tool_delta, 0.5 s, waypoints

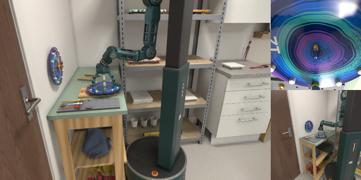R -220 421 1125, -2 100 -2, 96 1 -30, 148, tips 0 -85 153, 75 43 151, -84 48 146. Base. Camera 1330, 0 38 93, 100 0 0

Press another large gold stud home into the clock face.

R493504485498501500492t500502500i495497503m523486512 B500500500
